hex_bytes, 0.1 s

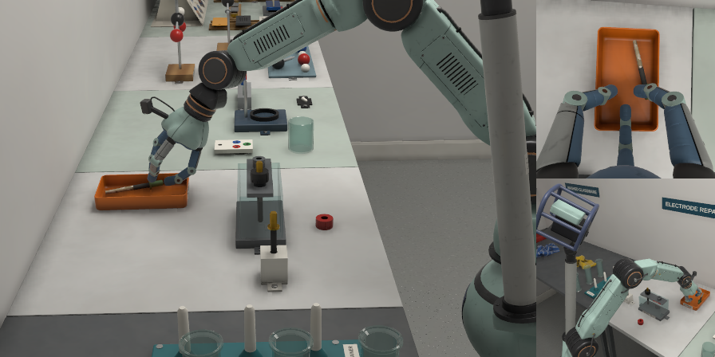R -224 651 1460, -53 85 -1, 36 24 90, 28, tips 0 -22 147, 19 11 147, -19 11 146. Base. Camera 706, 0 41 91, 100 1 0

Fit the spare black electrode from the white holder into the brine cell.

8327A87267C47A274DC93800800800800800800800800800800800800
